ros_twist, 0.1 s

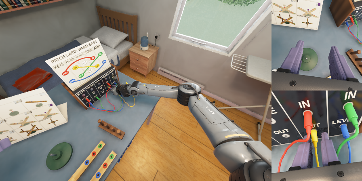R 740 -99 62, 78 29 -56, 35 -94 1, 21. L 459 329 355, 64 -8 -77, -12 -99 1, 50. Base. Camera 224 -35 689, 51 -29 -81, -49 -87 0

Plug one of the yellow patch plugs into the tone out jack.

right_twist: {linear: {x: -0.068, y: -0.100, z: 0.169}, angular: {x: 0.00, y: 0.00, z: 0.00}}
right_gripper: {position: 0.021}
left_twist: {linear: {x: 0.000, y: 0.000, z: 0.000}, angular: {x: 0.00, y: 0.00, z: 0.00}}
left_gripper: {position: 0.050}
cmd_vel: {linear: {x: 0.000, y: 0.000}, angular: {z: 0.00}}
